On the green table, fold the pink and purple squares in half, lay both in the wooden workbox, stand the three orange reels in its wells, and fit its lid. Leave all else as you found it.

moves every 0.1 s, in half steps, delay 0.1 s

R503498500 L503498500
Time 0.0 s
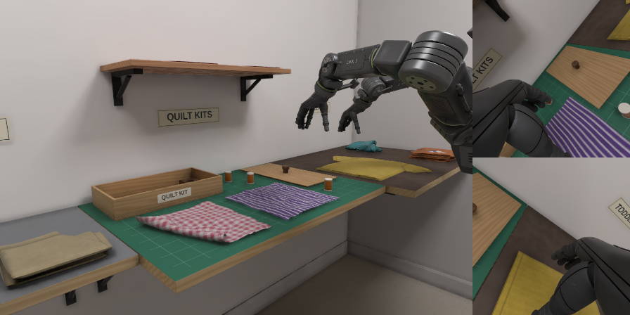C511 R616538579500600500455500589081t513490603i518589604m503590605r489590602l476588586e703482562 L562526502500600500545500411081t513510603i518411604m503410605r489410602l476412586e596486410

B500502501
B499507502
B498513503
B497520505
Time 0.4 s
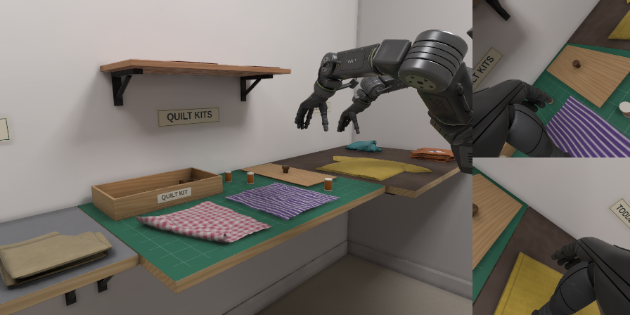C511 R614538577500600500454500589081t513490603i518589604m503590605r489590602l476588586e700482561 L560526500500600500546500411081t513510603i518411604m503410605r489410602l476412586e594486408

B496527508
B496533510
B495538511
B494543512
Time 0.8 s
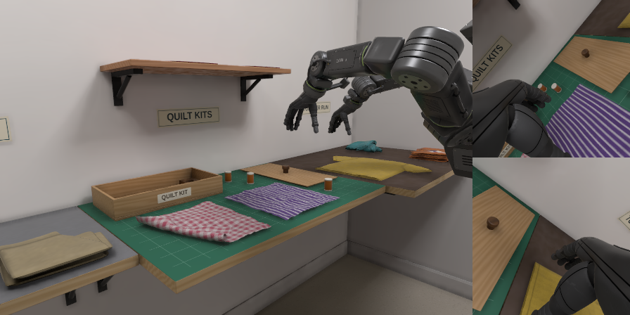C511 R599538566500600500452500588081t513490603i518589604m503590605r489590602l476588586e685482553 L547526488500600500548500412081t513510603i518411604m503410605r489410602l476412586e584486397

B493548513
B493552515
B492556516
B491559517
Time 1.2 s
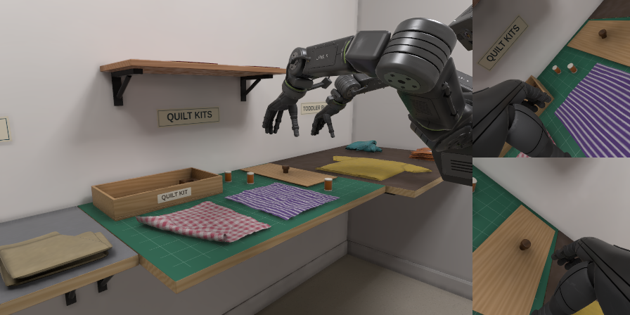C511 R576538548500600500448500585081t513490603i518589604m503590605r489590602l476588586e663482539 L528526468500600500552500415081t513510603i518411604m503410605r489410602l476412586e568486378

B491561517
B491562517
L504498499 B491563518
B491563518
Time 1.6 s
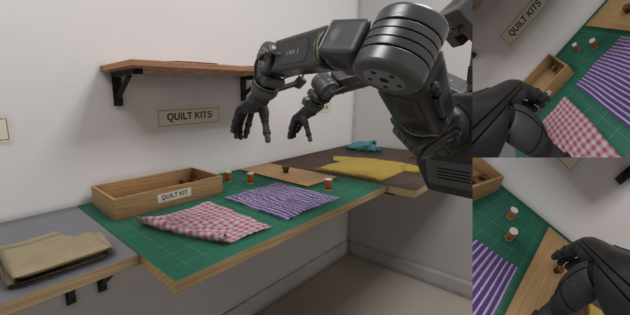C511 R549538525500600500444500583081t513490603i518589604m503590605r489590602l476588586e637482520 L506526442500600500557500417081t513510603i518411604m503410605r489410602l476412586e551486355

B491562518
B491561517
R504498499 B491559517
B492556516
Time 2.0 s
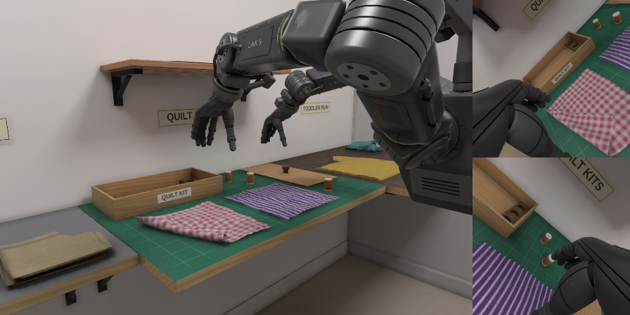C511 R524538501501600500439500579081t513490603i518589604m503590605r489590602l476588586e612482501 L485526416500600500561500421081t513510603i518411604m503410605r489410602l476412586e535486331

B493552515
B493548514
B494544512
B495539511
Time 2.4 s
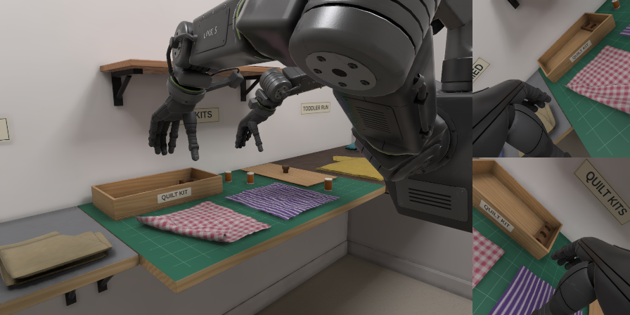C511 R505538481501600500436500577081t513490603i518589604m503590605r489590602l476588586e593482485 L470526394500600500564500423081t513510603i518411604m503410605r489410602l476412586e523486312

B495534510
B496528508
B497521506
B498514504
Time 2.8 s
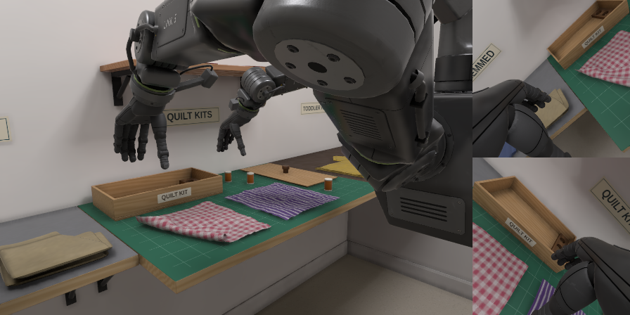C511 R494538468501600500434500575081t513490603i518589604m503590605r489590602l476588586e582482475 L461526380500600500566500425081t513510603i518411604m503410605r489410602l476412586e517486300

B499508502
hold
hold
hold
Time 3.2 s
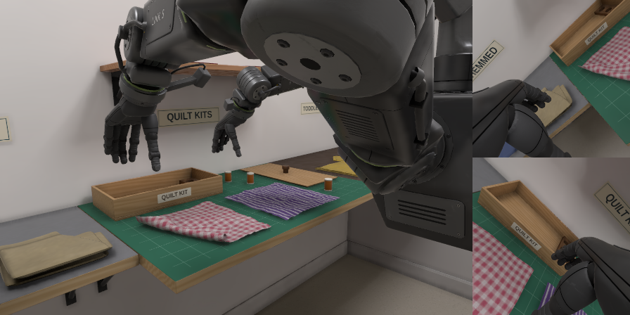C511 R492538467500600500434500575081t513490603i518589604m503590605r489590602l476588586e580482473 L460526379500600500566500425081t513510603i518411604m503410605r489410602l476412586e516486298

hold
hold
hold
hold
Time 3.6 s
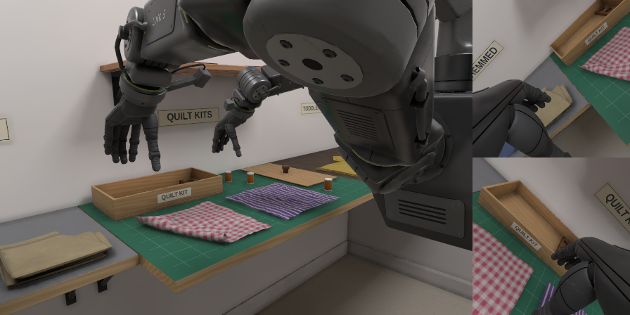C511 R492538467501600500434500575081t513490603i518589604m503590605r489590602l476588586e580482473 L460526379500600500566500425081t513510603i518411604m503410605r489410602l476412586e516486298

R504500502e497496500 Le497492500
Re496492501 L503500500e497486500
Re494488503 Le497480500
Re493486501 Le497478500
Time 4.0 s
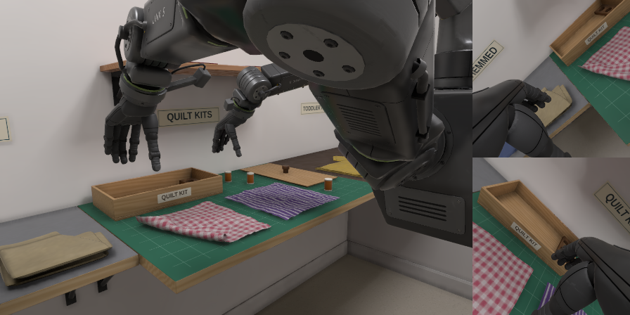C511 R492538467500600500434500575081t513490603i518589604m503590605r489590602l476588586e580480473 L460526379500600500566500425081t513510603i518411604m503410605r489410602l476412586e516484298

Re491482503 Le497472500
Re491480503 Le497468500
R503500500e490478504 Le496464501
Re489476503 Le494460500
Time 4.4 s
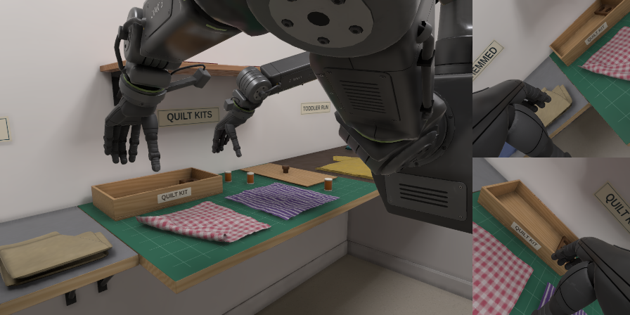C511 R492538467500600500434500575081t513490603i518589604m503590605r489590602l476588586e579477474 L460526379500600500566500425081t513510603i518411604m503410605r489410602l476412586e515478298

Re489474503 Le493458501
Re489474503 Le491456503
Re489476503 Le490456504
Re487476501 Le490456504
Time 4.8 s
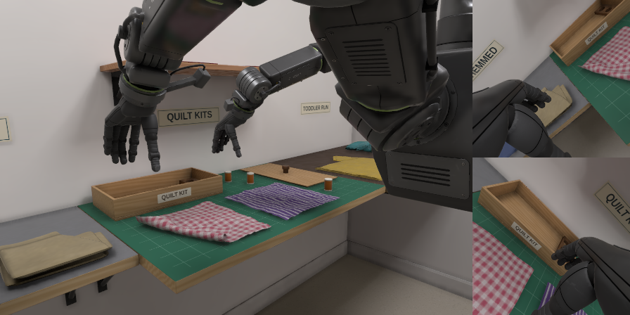C511 R492538467500600500434500575081t513490603i518589604m503590605r489590602l476588586e577472475 L460526379500600500566500425081t513510603i518411604m503410605r489410602l476412586e514470298

Re487476501 Le489458505
Re487476501 Le486458505
Re487476501 Le484458507
Re486476500 Le484458507
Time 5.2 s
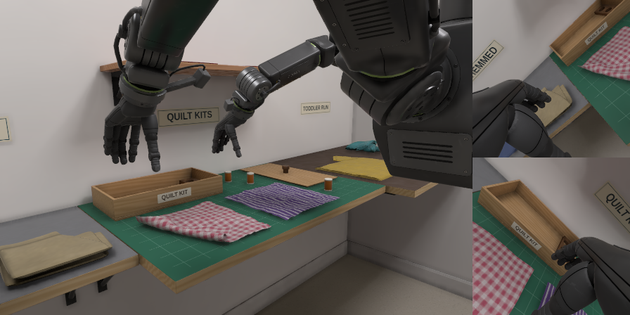C511 R492538467501600500434500575081t513490603i518589604m503590605r489590602l476588586e575467475 L460526379500600500566500425081t513510603i518411604m503410605r489410602l476412586e512462299

Re487478498 Le484460507
Re489480500 Le483464505
Re487480498 Le481466507
R503496500e487480498 Le480468505
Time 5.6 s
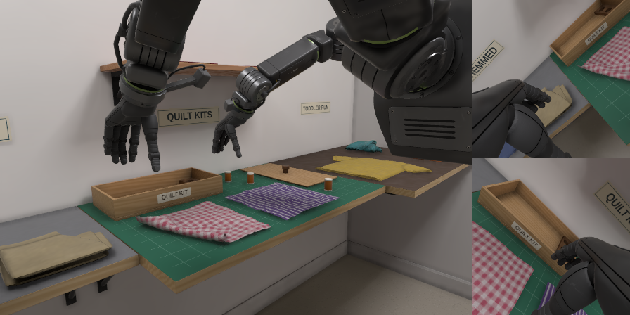C511 R492538467500600500434500575081t513490603i518589604m503590605r489590602l476588586e573462475 L460526379500600500566500425081t513510603i518411604m503410605r489410602l476412586e510455300

Re489484497 Le483474505
Re492486497 Le486482503
Re493492498 Le489488503
Re493492498 L503496500e490490501
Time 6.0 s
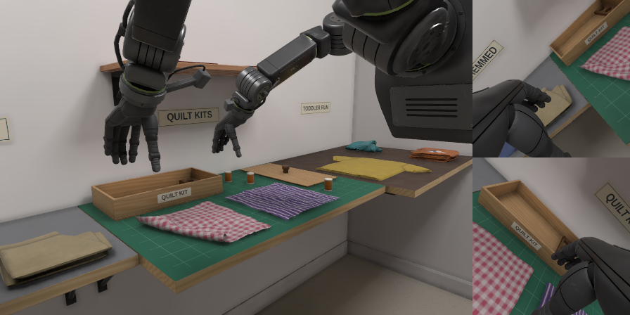C511 R492538467501600500434500575081t513490603i518589604m503590605r489590602l476588586e571460475 L460526379500600500566500425081t513510603i518411604m503410605r489410602l476412586e507451301

Le493492501
hold
hold
hold
hold
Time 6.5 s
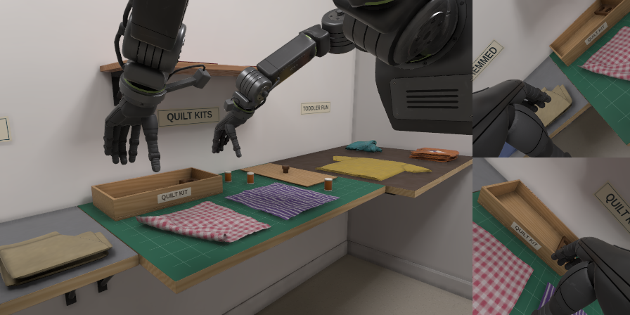C511 R492538467500600500434500575081t513490603i518589604m503590605r489590602l476588586e571459475 L460526379500600500566500425081t513510603i518411604m503410605r489410602l476412586e506450301

R503498494496502501500
R503504483484508504500e497504500
R501512463467518506500e497508500
R500518442447530512500e499508501
R495516419426544515500e500510503
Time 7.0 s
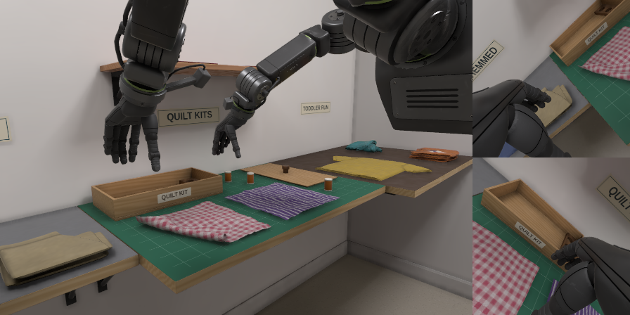C511 R492540462497599487439509579081t513490603i518589604m503590605r489590602l476588586e571460475 L460526379500600500566500425081t513510603i518411604m503410605r489410602l476412586e506450301

R489508402406560515500e498516504
R482496389388578513500e500518506
R471478386373594509500e501522507
R458456393358610503500e503524509
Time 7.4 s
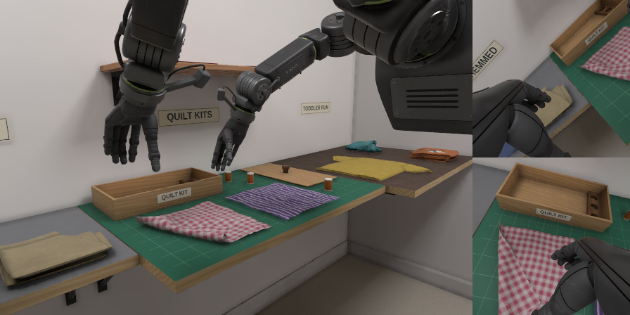C511 R488540442473574439470554579081t513490603i518589604m503590605r489590602l476588586e571462476 L460526379500600500566500425081t513510603i518411604m503410605r489410602l476412586e506449301

R445436414346626495500e504526510
R437424446333638485500e501530510
R432422484324644475500e503534511
R433430526317648468500
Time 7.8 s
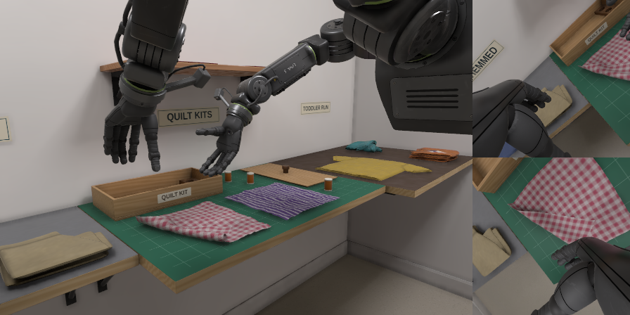C511 R476527428419510442511599502081t513490603i518589604m503590605r489590602l476588586e571466477 L460526379500600500566500425081t513510603i518411604m503410605r489410602l476412586e506449301

R442450564314650462500
R460480591313650461500e503534509
R479512606314650462500e504534507
R505540609322648465500e504534507 Le499500501
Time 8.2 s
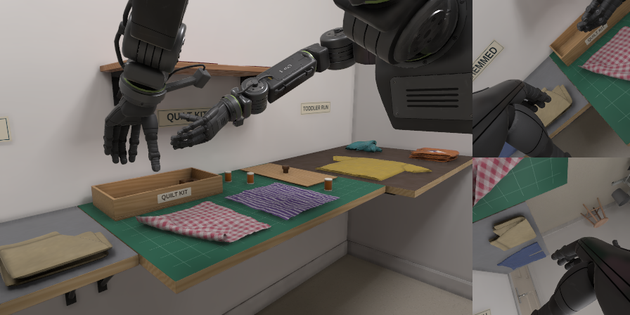C511 R465520442405515528479536409081t513490603i518589604m503590605r489590602l476588586e572472479 L460526379500600500566500425081t513510603i518411604m503410605r489410602l476412586e506449301

R528562601334644468500e504532507
R551576587351640471500e503526506
R565582568370636475500e503524503
R575582550390628475500e500520500
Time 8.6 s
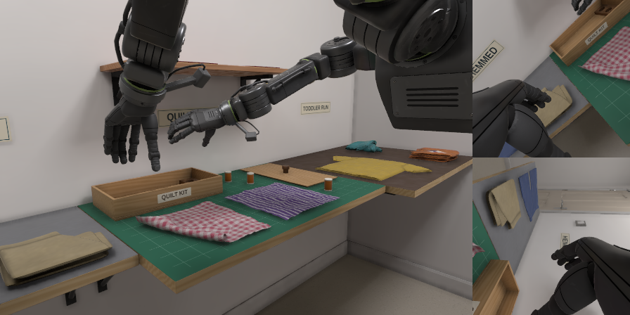C511 R471533460456577547411471464081t513490603i518589604m503590605r489590602l476588586e573477481 L460526379500600500566500425081t513510603i518411604m503410605r489410602l476412586e506449301

R577574531409616477500e499518499
R576562519428600480500e500514500
R566550508445582480500e499516499
R555536503462564484500e497514497
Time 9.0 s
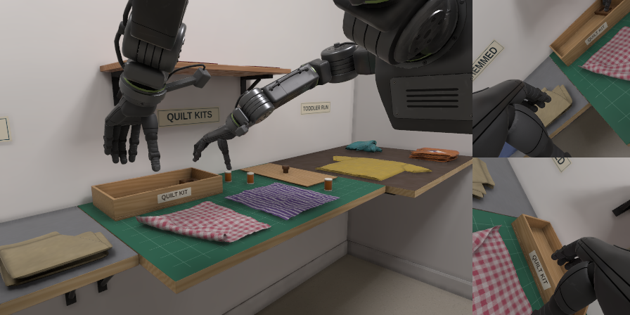C511 R486547465491599514411486544081t513490603i518589604m503590605r489590602l476588586e574480481 L460526379500600500566500425081t513510603i518411604m503410605r489410602l476412586e506449301

R540522501476544487500e496506496
R524510499487524493500e497504497
hold
hold
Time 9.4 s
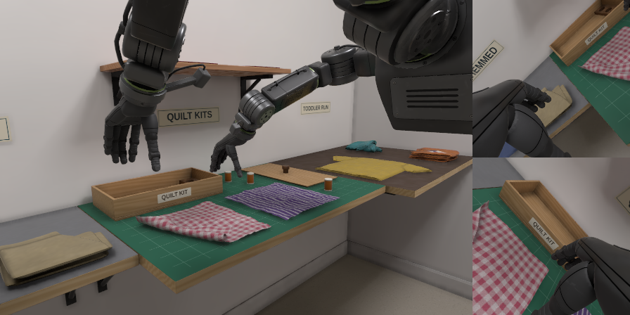C511 R492552464500600500425500566081t513490603i518589604m503590605r489590602l476588586e574481481 L460526379500600500566500425081t513510603i518411604m503410605r489410602l476412586e506449301

hold
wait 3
R506498500
hold
hold
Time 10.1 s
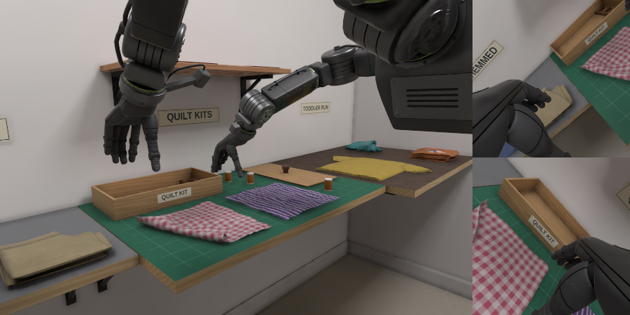C511 R492552464500600500425500566081t513490603i518589604m503590605r489590602l476588586e574481481 L460526379500600500566500425081t513510603i518411604m503410605r489410602l476412586e506449301

R503498500
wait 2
R503502500t500505501i500495501m500494500r500494500l500496502 L508504509501502501500t500495501i500505501m500506500r500506500l500504502
R503506500t500511501i500489501m500489500r500489500l500492504 L515512522504502504500t500489501i500511501m500511500r500511500l500508504
R503514500t500511501i500487501m500488500r500488500l500492504 L526528544508506506500t500489501i500513501m500512500r500512500l500508504
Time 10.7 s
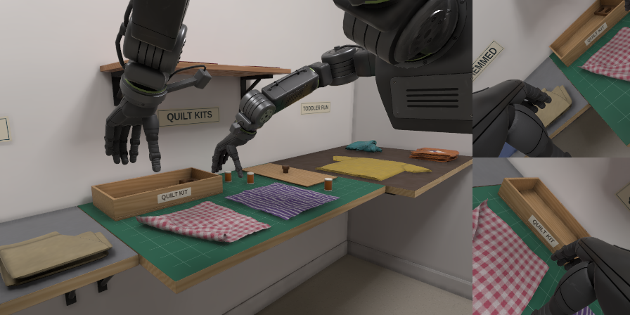C511 R492552465500600500425500566076t513495604i518583605m503584605r490584602l476584588e574481481 L461527380500600501566501425076t513505604i518417605m503416605r490416602l476416588e505450301

R503520500t500509500i500492500m500493500r500494500 L535540563511508509500t500488500i500511500m500512500r500512500l500506503
R503524500t500511501i500496501r500495500l501495502 L542552579515510510500t500489500i500511500m500512500r500512500l501508502
R503522500t500501500i500499500m500498500r500498500l501500500 L548556590518512513500t500488500i500511500m500512500r500512500l501510502
R504518499t500505500i500498500r500496500l500497501 L550558593518512513500t500488500i500511500m500512500r500512500l500511501
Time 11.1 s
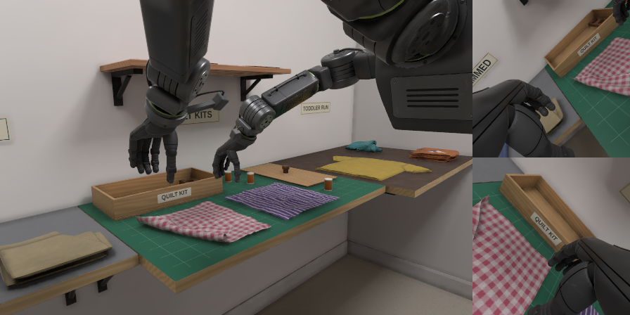C511 R492556465500600500425500566057t513506605i518575606m503577605r490576602l477578591e574484481 L467536394494599510561511422047t513491605i518432606m503431605r490431602l477427592e498464304

R504514499t501519498i500490500m500494500 L552560594518512513500t500489500i500512500m500512500r500512500l500512500
R503512500t500500499i500499500m500497500l500497501 L552560594520512512500t500490500i500512500m500512500r500512500l500511500
R503512500t500507499i500495499m500495499 L552560594520514512500t500490500i500506500m500505500r500505500l500511500
R501512499t499490500i500504499m500501500 L550560593520514515500t500496500i500505500m500505500r500504500l500505500
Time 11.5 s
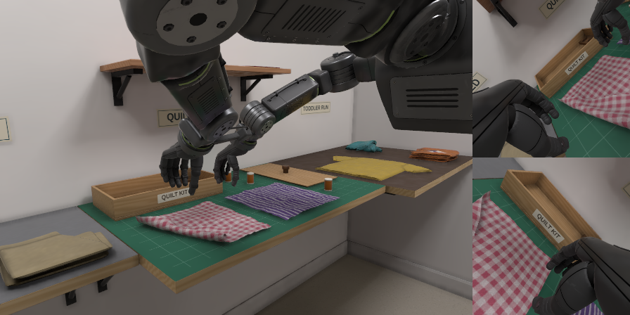C511 R493559465500600500425500566046t513512604i518570606m503572605r490574602l477575591e574486480 L476547412488597522553525419021t513478605i518445606m503445605r490445602l477441592e489482313

R501514499m500501500 L550560593520512515500t500496500r500502500l500504500
R503514500 L549560592518512513500t501493498i500506498m500504499
R503518500 L549560592518512513500t500498500i500501500m500501500
R504520499 L546558586517512512500i500499500e506596569
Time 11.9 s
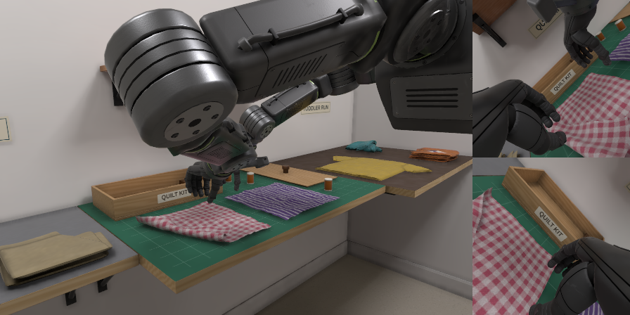C511 R492562465500600500425500566054t512506604i518573605m503573605r490574602l477575592e574488479 L484558429483592534544538419011t513472604i518450605m503448605r490447602l477445592e486502326

R504524499 L544552577515510510500e511584564
R503520500 L533540560511508509500
R503514500 L523526539508506506500
R503506500 L514514520
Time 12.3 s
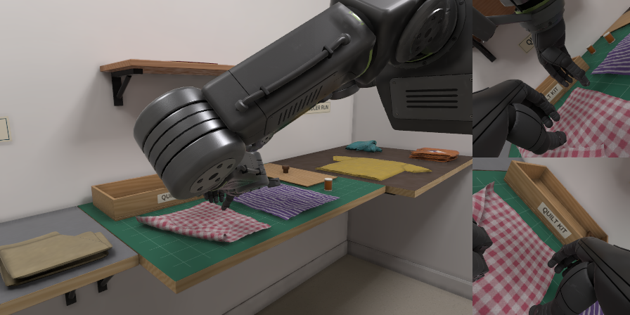C511 R492566465500600500425500566054t512506604i518573605m503573605r490574602l477575592e573490478 L491567442480588543538547420014t513474605i518447605m503448605r490447602l477445592e488514335

L507504507503502503500
hold
hold
hold
hold
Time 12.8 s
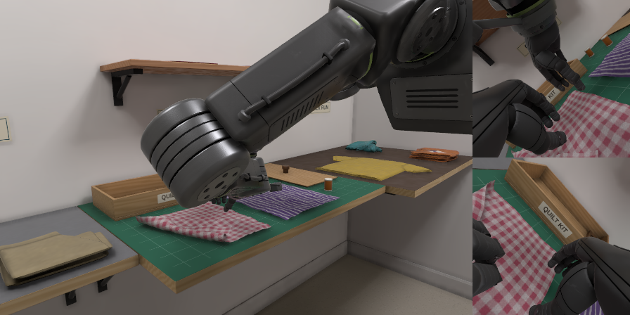C511 R492566465500600500425500566054t512506604i518573605m503573605r490574602l477575592e573491478 L491567443479588543537548420014t513474605i518447605m503448605r490447602l477445592e489515336

hold
L504496499
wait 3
R504506499503500503500 L503506500
R504516499506500506500 L503514500
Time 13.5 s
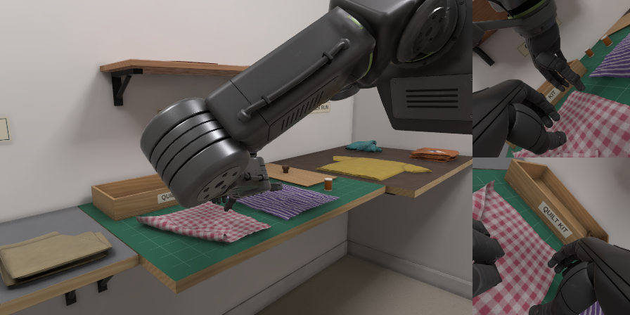C511 R492566465500600500425500566054t512506604i518573605m503573605r490574602l477575592e573491478 L491567442479588543537548420014t513474605i518447605m503448605r490447602l477445592e489515336

R504532499511500512500e507540493 L503528500
R504542499514500517500e510558490 L503538500
R506548497514500517500e513560488 L503544500
R506546497510500513500e510556485 L503542500
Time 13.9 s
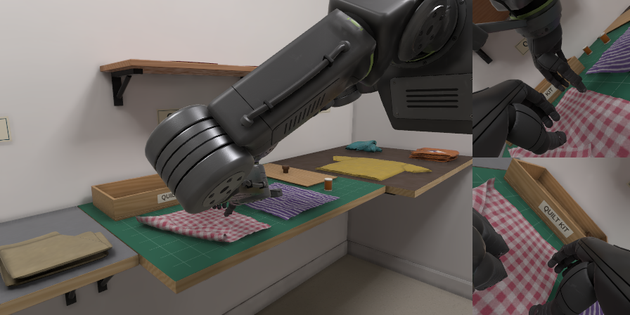C511 R492572465492599507425490566054t512506604i518573605m503573605r490574602l477575592e575499477 L491572443479588544537548420014t513474605i518447605m503448605r490447602l477445592e491519337

R504538499507500507500e509546486 L503534500
R503530500e507536487 L501526499
R503518500 L501516499
R503510500 L501508499
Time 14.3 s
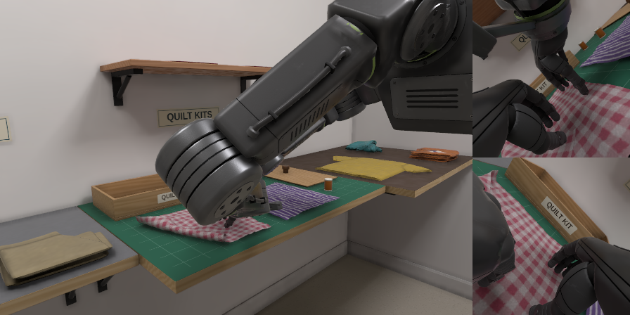C511 R493580465488599511426484565054t512506604i518573605m503573605r490574602l477575592e576506475 L491579442480588544537548420014t513474605i518447605m503448605r490447602l477445592e492522337

hold
L503500500
Rt501499500
hold
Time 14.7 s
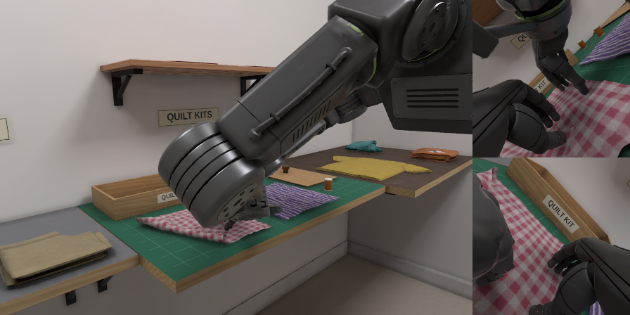C511 R493580464488599511426484565054t512506604i518573605m503573605r490574602l477575592e576506475 L491580442479588543537548420013t513473605i518447605m503448605r490447602l477445592e493522338

hold
L497498491
L491498479t500501500
L481500460
Rt501498500 L474500447
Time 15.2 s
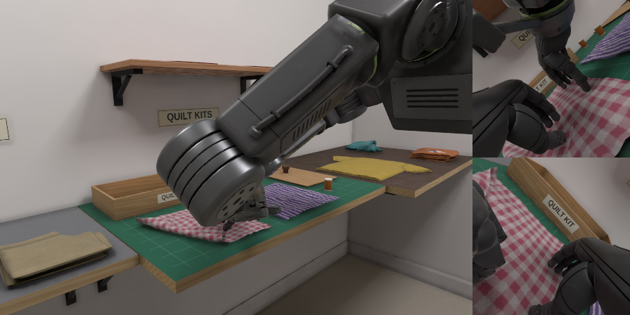C511 R493580465488599511426484565055t512506604i518573605m503573605r490574602l477575592e576506475 L489580439479588544537548420014t513474605i518447605m503448605r490447602l477445592e492520335

L467500437
L467498434e495460455
L466498433
Rt501498501 L466498433
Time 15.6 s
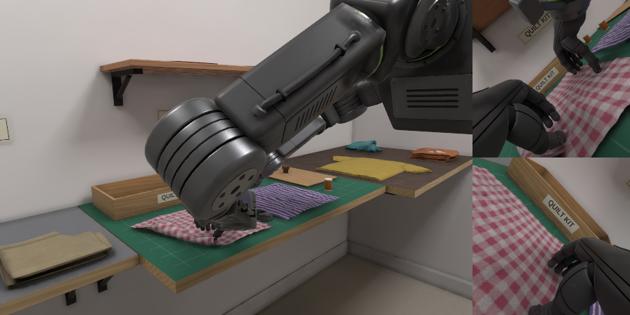C511 R493580465488599511426484565055t512506604i518573605m503573605r490574602l477575592e576506475 L483580427479588543537548420014t513474604i518447605m503448605r490447602l477445592e492513326

L466500433
L469500433
L467500434
L467498434
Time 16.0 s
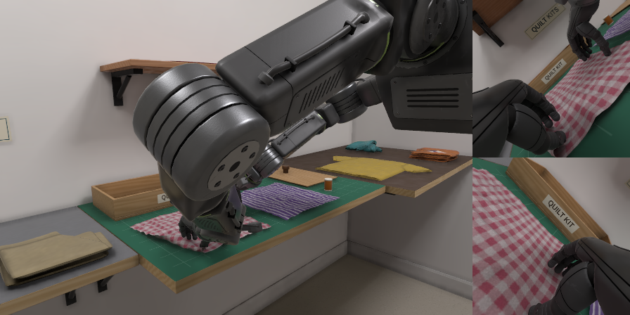C511 R493580465488599511426484565054t512506605i518573605m503573605r490574602l477575592e576506475 L476580415480588544537548420014t513474604i518447605m503448605r490447602l477445592e492506318

L467496434
Rt501497499 L470490437
L480472447
L492454457
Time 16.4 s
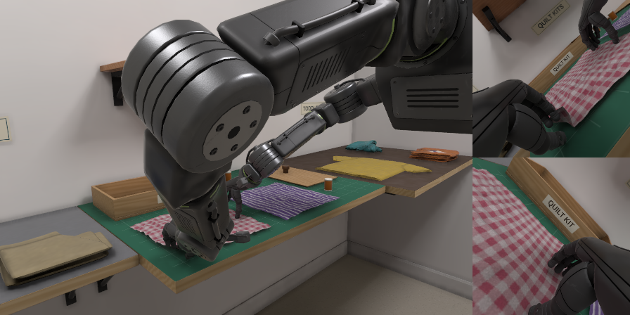C511 R493580465488599511426484565055t512506605i518573605m503573605r490574602l477575592e576506475 L471578403480588543537548420014t513474605i518447605m503448605r490447602l477445592e492498313

L501448472
Rt502497500 L505454482
L506470492
hold
